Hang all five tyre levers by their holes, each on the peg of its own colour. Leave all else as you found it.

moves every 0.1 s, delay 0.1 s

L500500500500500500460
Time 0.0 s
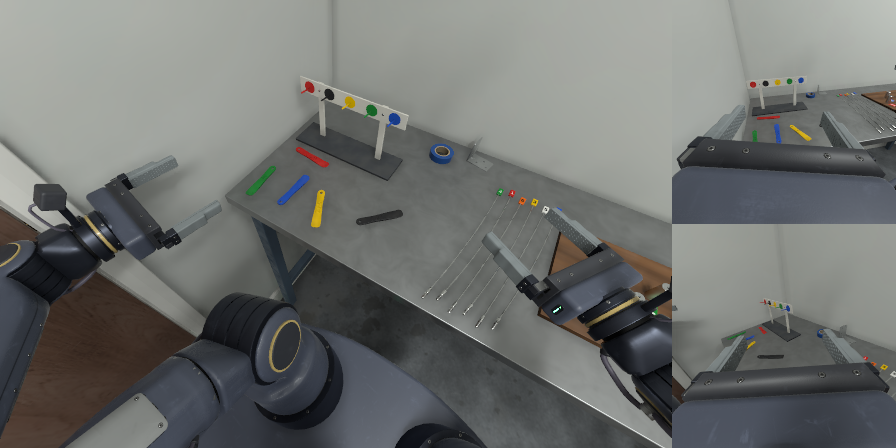C556 R565589312461507592592505539110e572533202 L442589333568507573572513432110e429568219

L501501502502499505460
L501503504504497511460
L502504504506496515500
L502505505506496517460
L502505505506497518460
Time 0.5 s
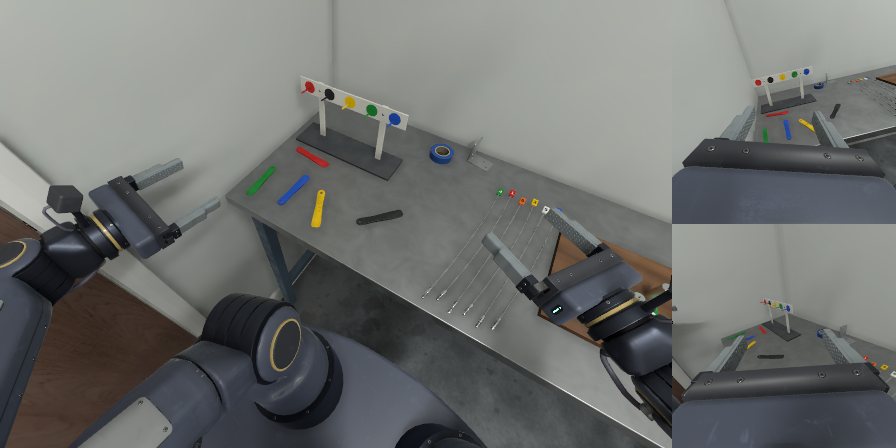C556 R565589312461507592592504539110e572533202 L443591334563513576571530436076e431568218

L502505506506497518470
L503505506505498517500
L503506507505499518500
L503507507505499518500
L504507507505499517500
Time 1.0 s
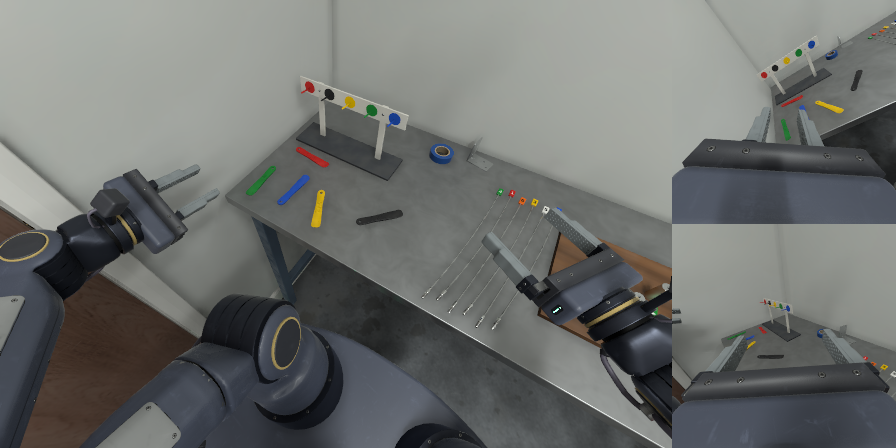C556 R565589312461507592592504539110e571533202 L444594338554525581558559443038e434567216

L504507508504500518500
L504507508504501518500
L505508509504501518500
L505508509503501518500
L505508509503502518500
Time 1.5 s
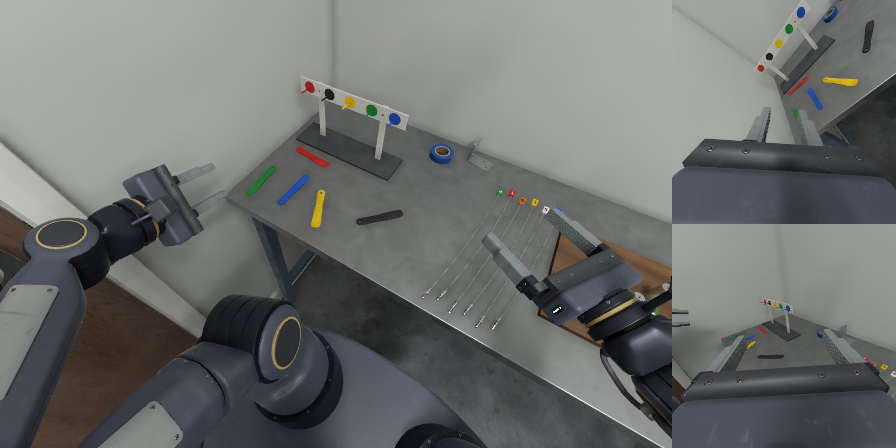C556 R565589312461507592592504539110e571534202 L447598342544535583533579449038e434566218

L505508509503503518500
L506509509502504518500
L506509509502504517500
L506509510502504517500
L506509510501505518500
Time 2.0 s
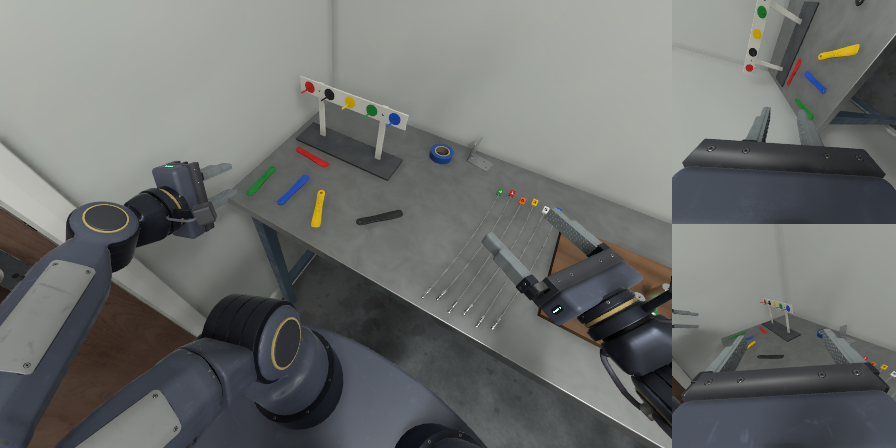C556 R565589312461507592592504539110e571533202 L449603347535545582501588452038e433561222

L506510510501506518500
L506510510501506517500
L507510510500507517500
L507510510500508517500
L506509509500508516500
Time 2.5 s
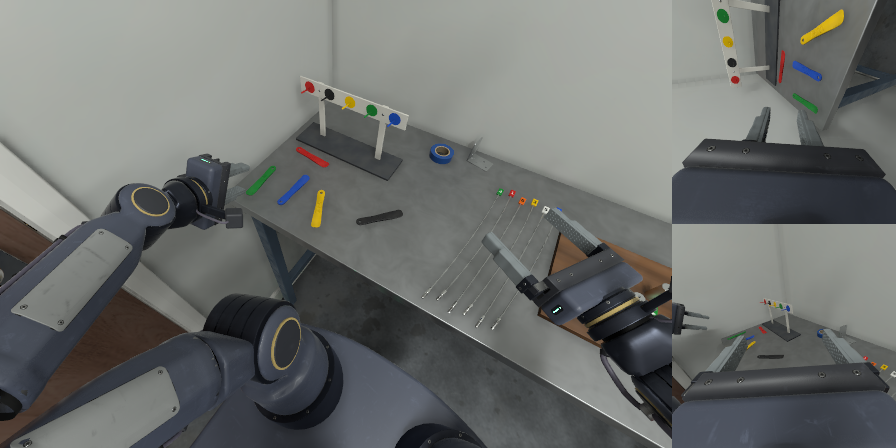C556 R565589312461507592592505538110e571533202 L453609354528555578463582456038e432551234

L506509509500508516500
L507510509499509516500
L507510510499510516500
L507510510499510515500
L507510509498511515500
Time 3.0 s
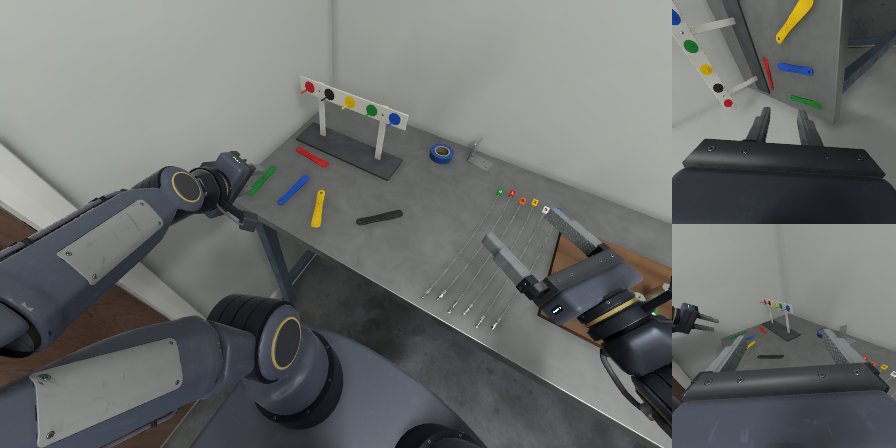C556 R565589312461507592592505538110e571533202 L457614358524563574436567463038e433544244

L507510509498511515500
L506509509498511514500
L506509508497512513500
L506509507497513513500
L506509508497514513500
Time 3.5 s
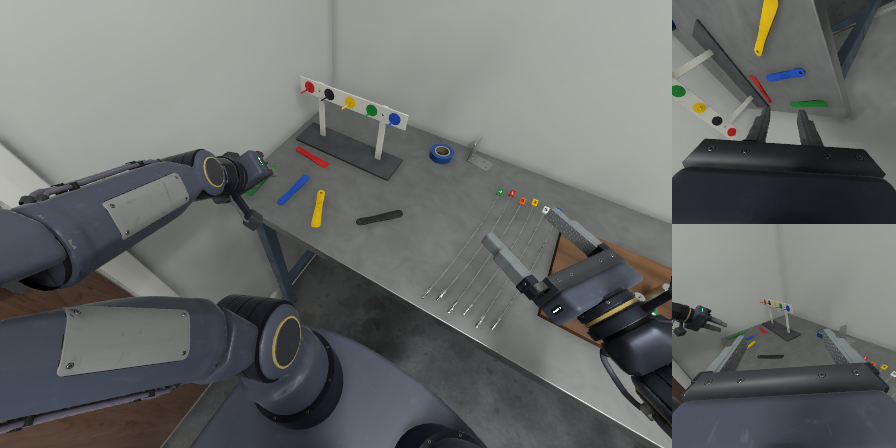C556 R565589312461507592592505538110e571534202 L460619363521573565414546477038e436538257

L506509508497514512500
L506509507497513511500
L506509506497514511500
L505508506496515511500
L505508505496514510500
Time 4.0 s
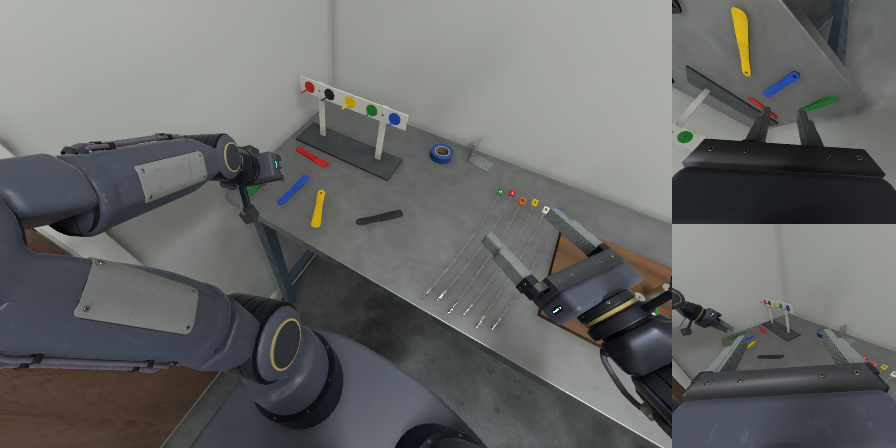C556 R565589312461507592592505539110e571533202 L463625367520581555403524501038e436535270

L505508505496515510500
L505507505495516510500
L504507504495515508500
L504507503495515508500
L503506502495516508500
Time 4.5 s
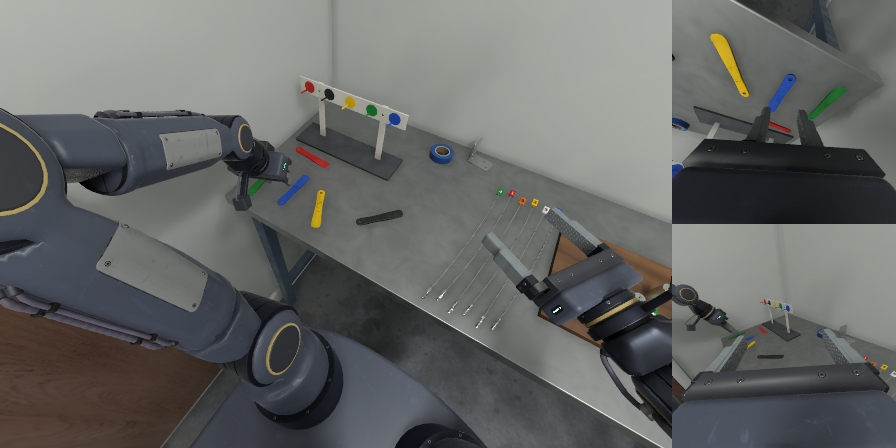C556 R565589312461507592592505539110e571533202 L466629370519589542404508528038e438534281

L503505502495517507500
L503506502495517506500
L503507501495516505500
L502505500497512504500
hold
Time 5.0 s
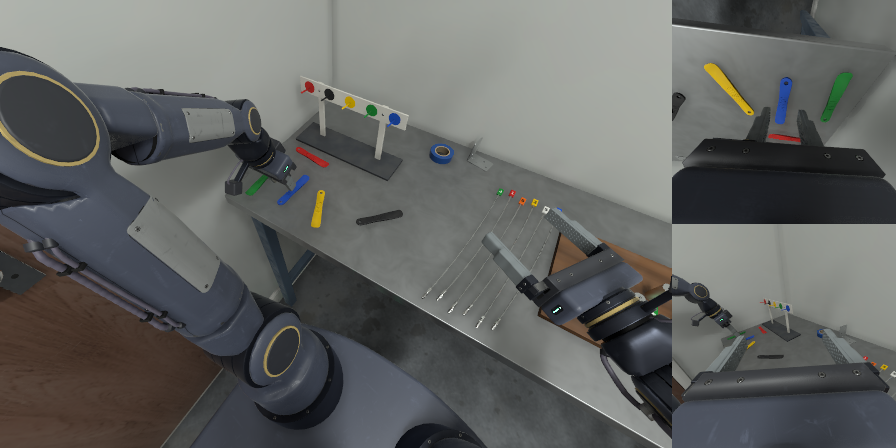C556 R565589312461507592592505539110e571534202 L468633371519594527418500557038e442533292

hold
L500499500500500500500
hold
L500503500
L502514503
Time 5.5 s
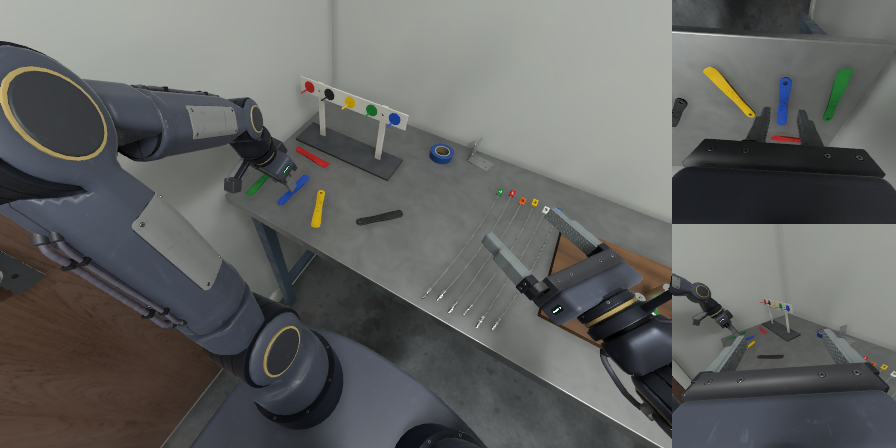C556 R565589312461507592592505539110e571533202 L468633371519595527418500557038e443533293

L504524505
L504524505
L503517504
L502509502
hold
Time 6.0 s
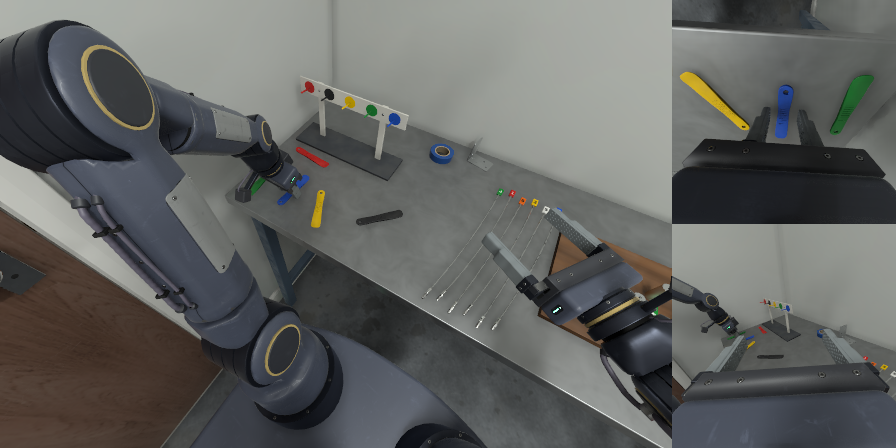C556 R565589312461507592592505539110e571534202 L470644374519595526418500557038e447534302

L500499499500500500500
L500499499500500500462
hold
hold
hold
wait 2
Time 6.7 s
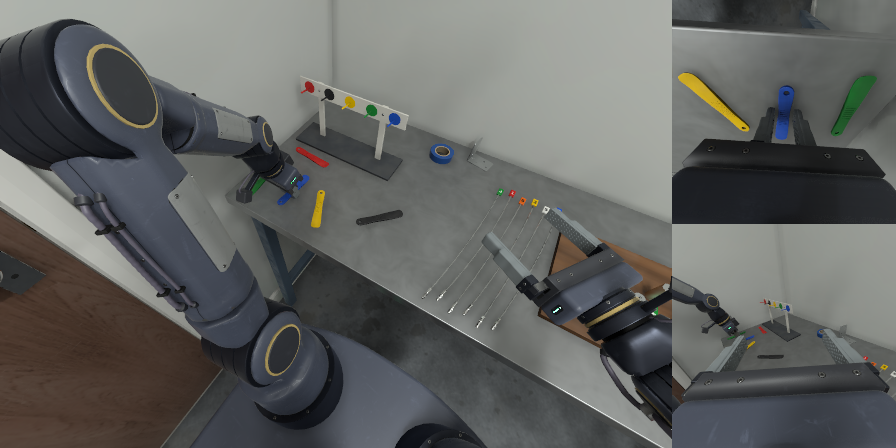C556 R565589312461507592592505539110e571533202 L470644374519595526418500557017e448534303

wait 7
L500498499
hold
hold
L500499499500501501500
L501493500504505503500
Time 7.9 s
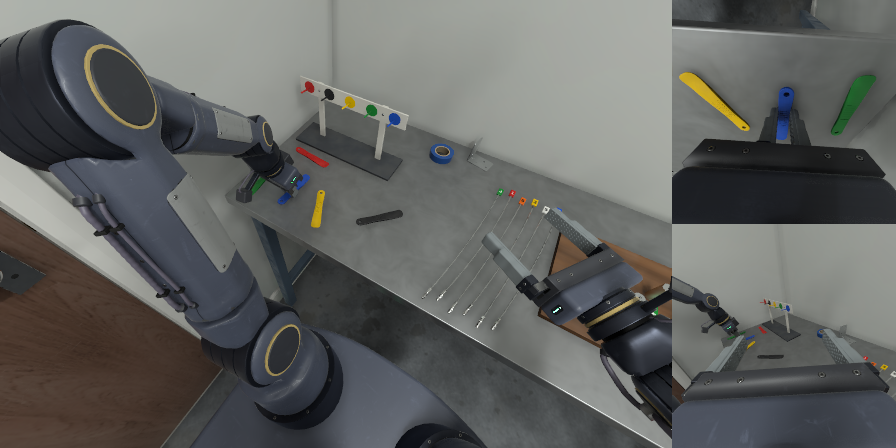C556 R565589312461507592592505539110e571533202 L470643374519595526418500557016e448534302

L503487501507510506500
L504487501509513507500
L505491501509514508500
L505492501509515509500
L506492501509514509500
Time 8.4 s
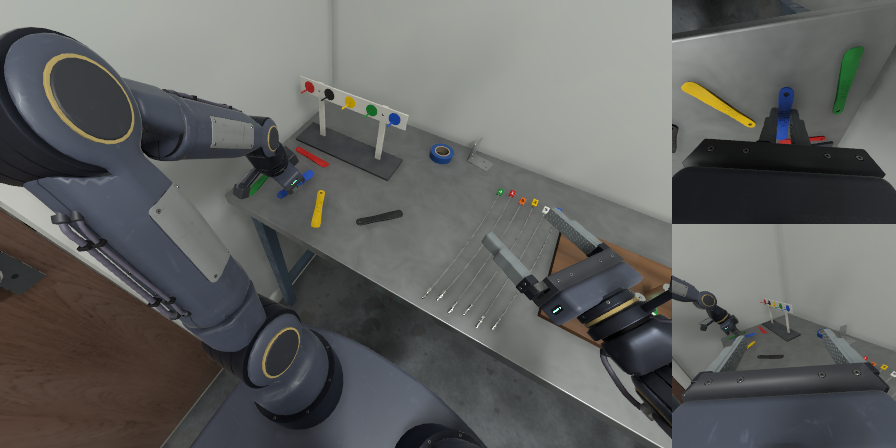C556 R565589312461507592592505539110e571533202 L472639375514593535431484571016e445533297

L507491501509514509500
L508491501509514510500
L508492501509513510500
L509492501508513510500
L511492501508514511500
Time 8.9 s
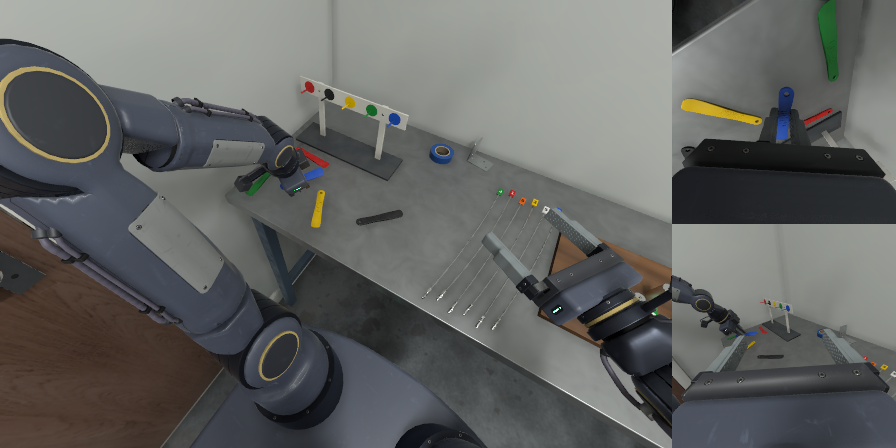C556 R565589312461507592592505539110e571533202 L475634376509588547457460581016e443533294

L511491501508513511500
L511491501507513511500
L512492502507514512500
L514492502507514512500
L514492501507513511500
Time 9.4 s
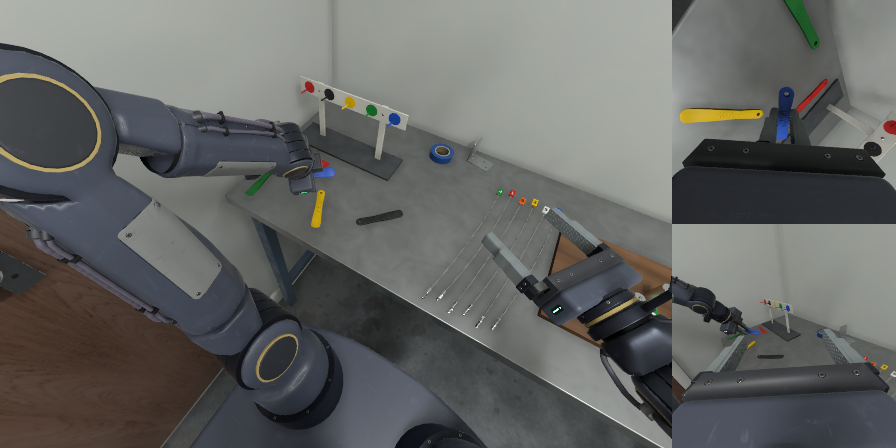C556 R565589312461507592592505539110e571533202 L482630377504581558489443581016e443533294

L514492501507513511500
L514492501506514512500
L515492501506514512500
L515491502506514511500
L515492501506514511500
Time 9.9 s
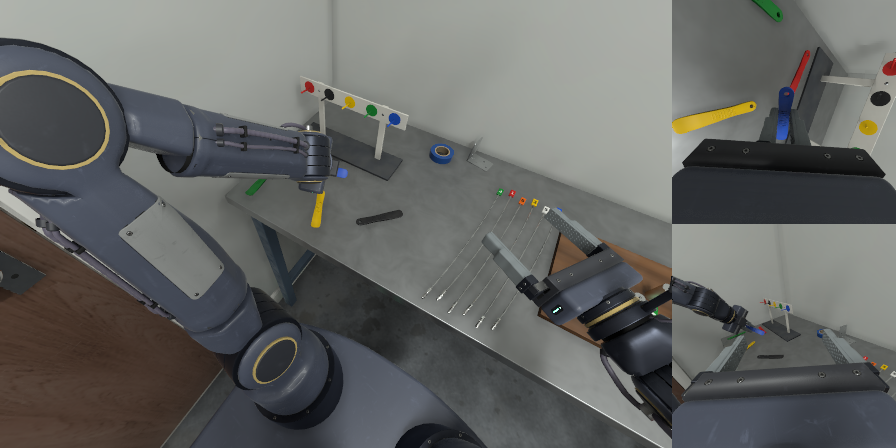C556 R565589312461507592592505539110e571534202 L491626378503574567527434571016e445533296

L516493501506514511500
L516493501506514511500
L516493502506514511500
L516493502507514511500
L516493502507514511500
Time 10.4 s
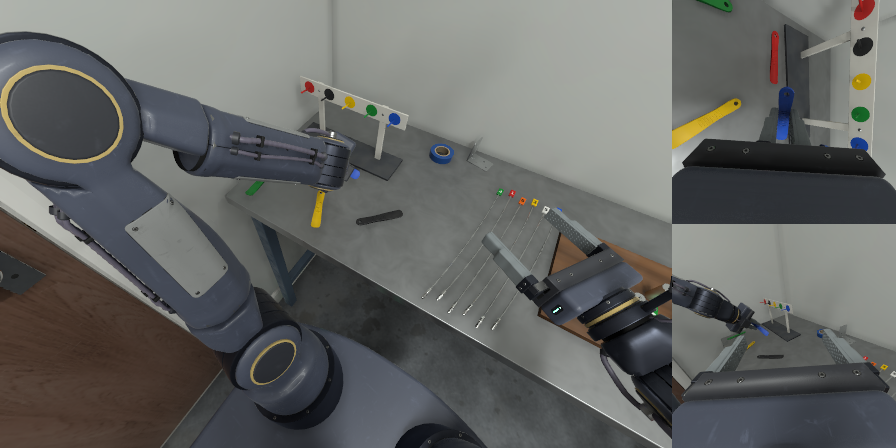C556 R565589312461507592592505539110e571533202 L499622379507568573555436554016e447533298

L516493501506514511500
L516494501506515511500
L515494502507515511500
L514494502507514511500
L514494502507514510500
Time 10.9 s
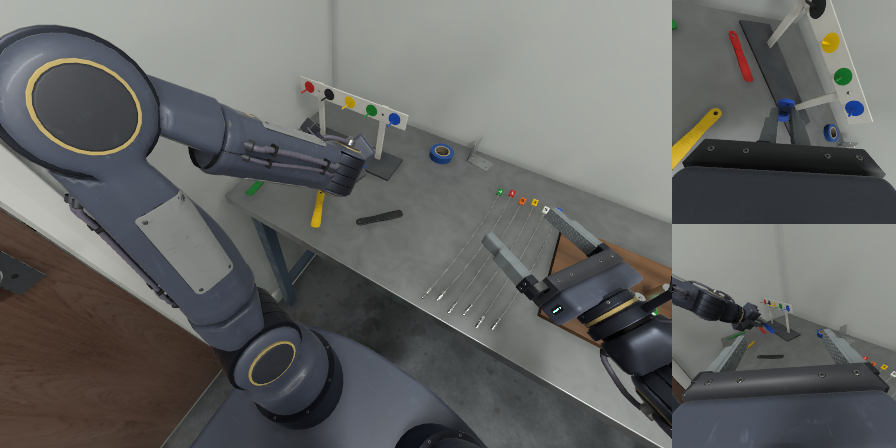C556 R565589312461507592592505539110e571534202 L507619380514560578579445528016e450533300

L514495502508514510500
L513496502508514510500
L513496501508514510500
L511495501508514510500
L510496502509514510500
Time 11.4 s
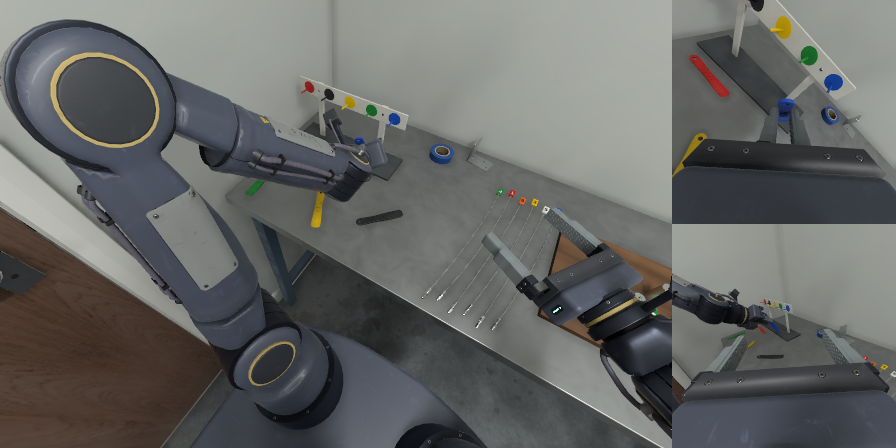C556 R565589312461507592592505539110e571533202 L516617381525552582593463495016e452533303

L510497502509513510500
L510497502509513510500
L509496502510513510500
L507497502510513510500
L507498503510512510500
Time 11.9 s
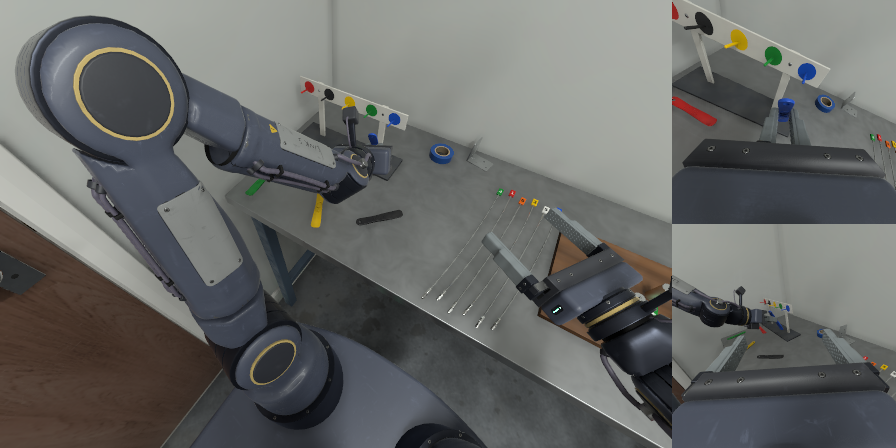C556 R565589312461507592592505539110e571533202 L521615383536544582593482469016e454533305

L507498504510511509500
L506498504506507505500
L503499504
L501500503e506499501
L501500501e505499500
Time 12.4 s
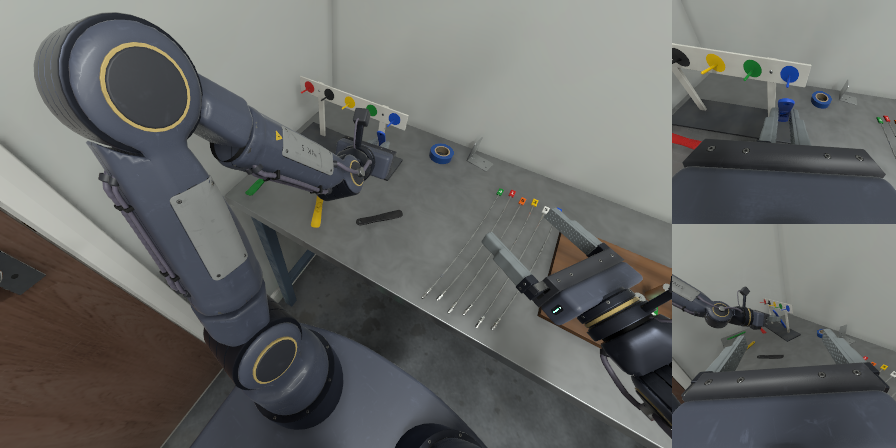C556 R565589312461507592592505539110e571533202 L524615385543539581589499453016e456534307

hold
hold
hold
L500498500
L500496501
L501495502
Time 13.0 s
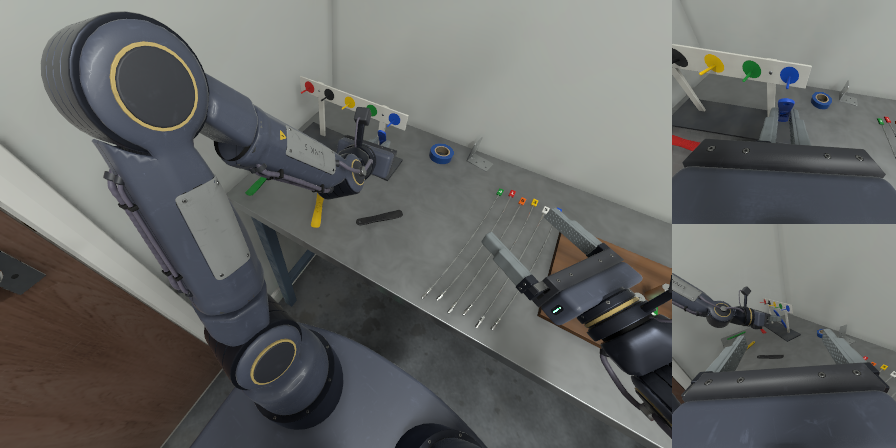C556 R565589312461507592592505539110e571533202 L525615386543539581589499454016e457534307

L501494503
L501495503
L501495502
L502495502
L502497503
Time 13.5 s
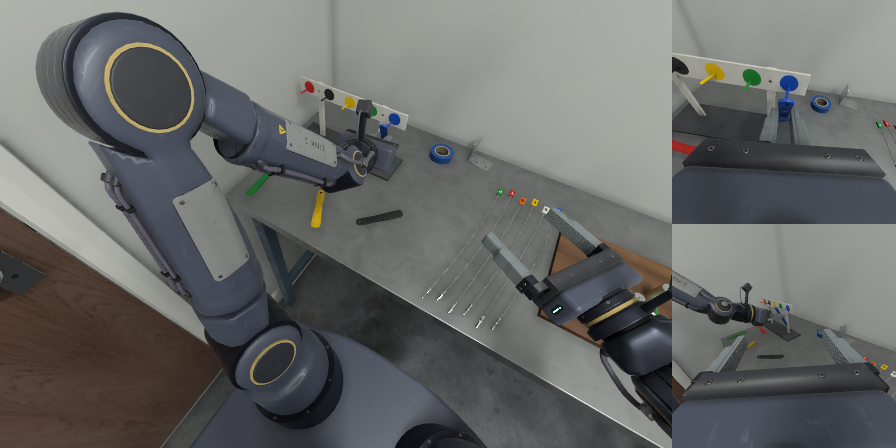C556 R565589312461507592592505539110e571533202 L526612388543539581589499454016e456534307

L502500504
L502501504
L502500504
L503499504
L503500504
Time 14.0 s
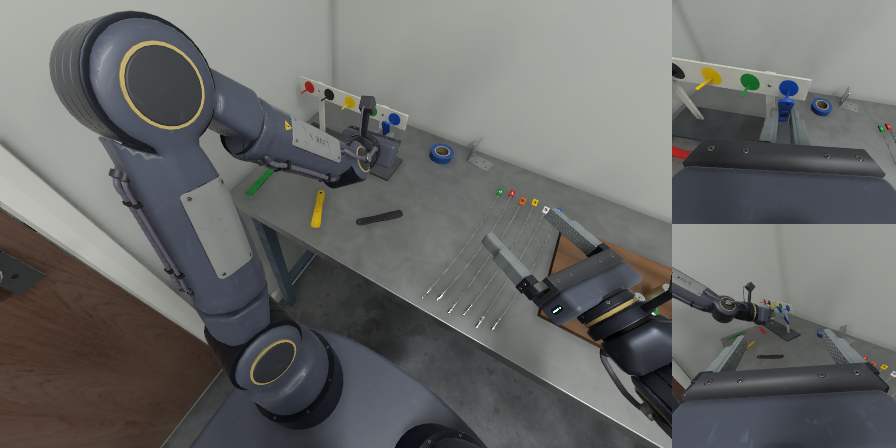C556 R565589312461507592592505539110e571533202 L527612390543539581589499454016e458534308

L503500504
L499498499
L498498497
hold
hold
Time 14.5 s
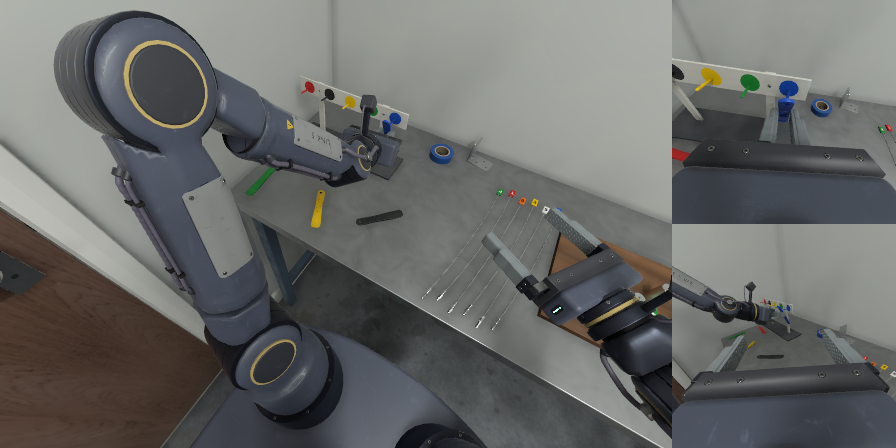C556 R565589312461507592592505539110e571533202 L527612391543539581589499454016e458534309

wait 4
L500499499
L501500501
L503500503
L503500504
L500499499
L498498498
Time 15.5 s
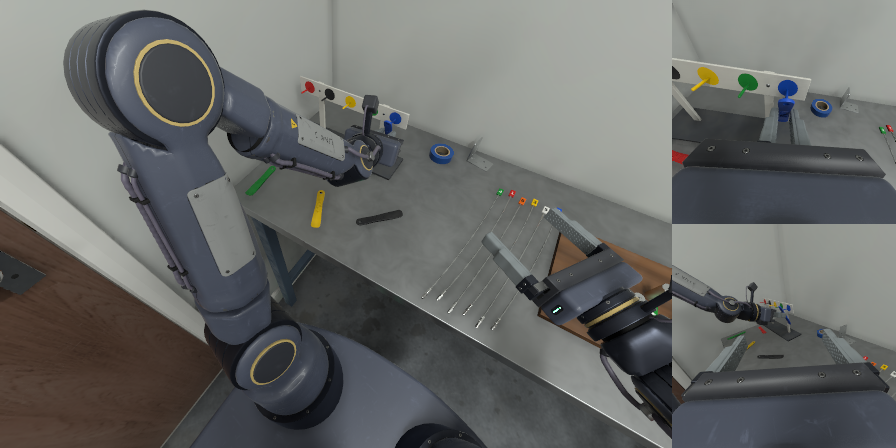C556 R565589312461507592592505539110e571533202 L528613392543539581589499454016e459534310

L499498499
hold
hold
hold
L499499499500500501500
L496500495495499504500
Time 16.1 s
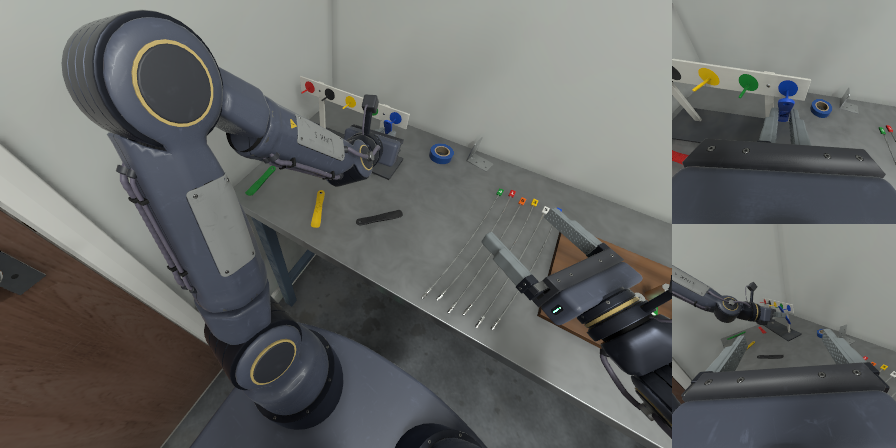C556 R565589312461507592592505539110e571533202 L528613391543539581589499454016e459534309

L494501492490499506500
L495502492489500506500
L497502495490500505500
L498502496490499505500
L498502497491499505500
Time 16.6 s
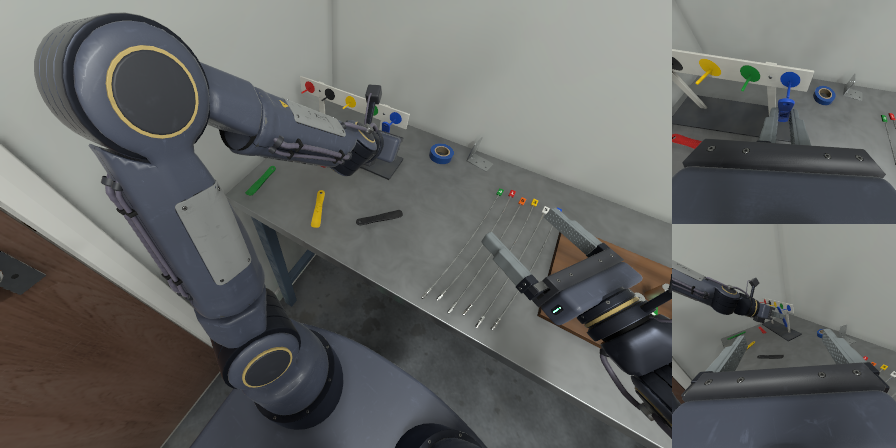C556 R565589312461507592592505539110e571533202 L526614389538556574589500455016e459532303

L499502497492500504500
L499501498492500504500
L499501498491499505500
L498503496488499506500
L498504495487500507500
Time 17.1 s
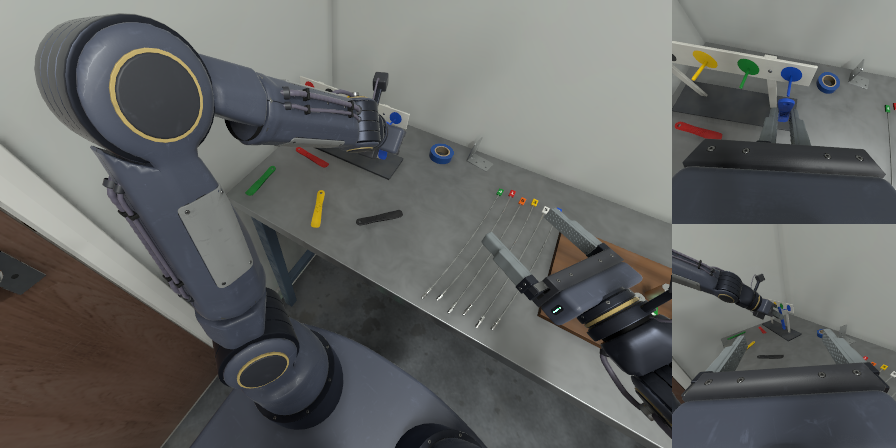C556 R565589312461507592592505539110e571533202 L526614388532569565590500456016e459532304

L500502497491501504500
L501500499
hold
hold
L500500500
L500500501
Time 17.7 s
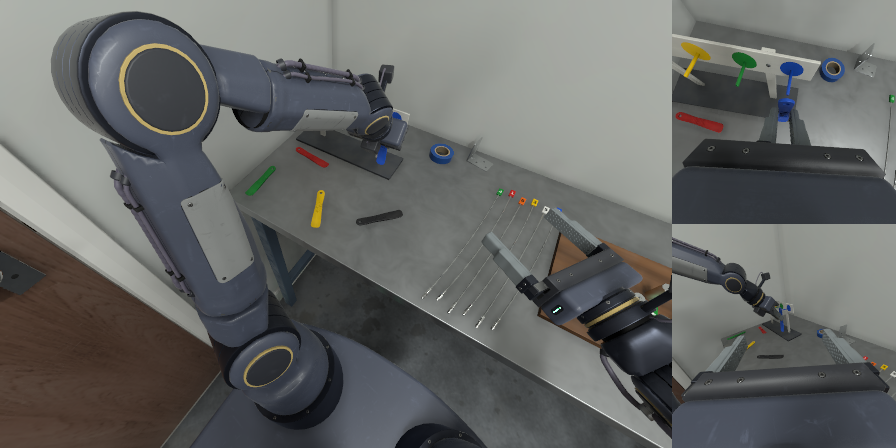C556 R565589312461507592592505539110e571533202 L526616387528578556589500455016e459533306

L501500502
L502500503
L503500503
L502500504
L502499504
